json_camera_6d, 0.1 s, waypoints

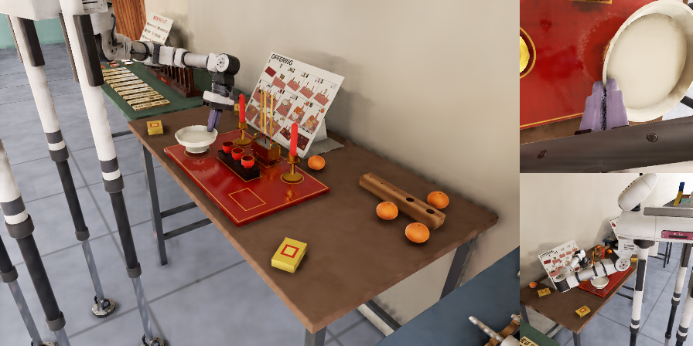R -169 -158 1369, -27 94 22, -61 1 -79, 3. Base. Camera 631, 1 -87 -50
{"arm": {"position": [-0.169, -0.158, 1.369], "rotation": [0.742, 0.346, -0.574, -0.613, 0.005, -0.790], "gripper": 0.003}, "base": [0.000, 0.000, 0.000]}

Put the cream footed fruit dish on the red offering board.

{"arm": {"position": [-0.169, -0.149, 1.376], "rotation": [0.743, 0.346, -0.573, -0.612, 0.002, -0.791], "gripper": 0.000}, "base": [0.000, 0.000, 0.000]}
